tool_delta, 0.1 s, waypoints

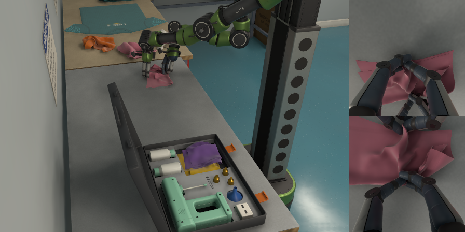R -51 867 1726, -35 94 -5, -37 -8 93, 0, tips 0 -10 141, 12 -7 143, -12 3 142. L -152 868 1697, -9 100 -3, 4 3 100, 0, tips 0 0 143, 12 2 146, -12 -12 144. Base. Camera 884, 0 56 83, 100 0 0

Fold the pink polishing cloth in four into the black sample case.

R500500498500500501500t500513494i500489493m500492497 L500500497500500500501t500480487i500518489m500512495 B500500500
